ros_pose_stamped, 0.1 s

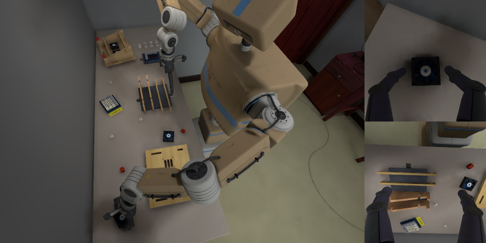R 277 -157 212, 0 0 -100, 0 100 0, 126, tips 0 -74 146, 0 74 147. L 595 393 33, 41 21 -89, 45 -90 0, 74, tips 0 46 147, 0 -45 147. Base. Camera 390 469 841, -16 -50 -85, -97 24 4
right_pose: {position: {x: 0.2771, y: -0.1572, z: 0.2115}, orientation: {x: 0.000, y: -1.000, z: 0.001, w: 0.001}}
right_gripper: {position: 0.1261}
right_thumb: {thumb_x: 0.0000, thumb_y: -0.0744, thumb_z: 0.1461}
right_index: {index_x: 0.0000, index_y: 0.0737, index_z: 0.1467}
left_pose: {position: {x: 0.5948, y: 0.3933, z: 0.0334}, orientation: {x: -0.946, y: -0.222, z: -0.228, w: 0.055}}
left_gripper: {position: 0.0745}
left_thumb: {thumb_x: 0.0000, thumb_y: 0.0461, thumb_z: 0.1465}
left_index: {index_x: 0.0000, index_y: -0.0450, index_z: 0.1467}
base: {forward: 0.0000, left: 0.0000, turn_left: 0.000}

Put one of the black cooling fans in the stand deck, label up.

right_pose: {position: {x: 0.2770, y: -0.1572, z: 0.2115}, orientation: {x: 0.000, y: -1.000, z: 0.001, w: 0.001}}
right_index: {index_x: 0.0000, index_y: 0.0736, index_z: 0.1468}
left_pose: {position: {x: 0.5951, y: 0.3925, z: 0.0185}, orientation: {x: -0.946, y: -0.222, z: -0.232, w: 0.055}}
left_gripper: {position: 0.0748}
left_index: {index_x: 0.0000, index_y: -0.0445, index_z: 0.1469}
base: {forward: 0.0001, left: 0.0001, turn_left: 0.000}
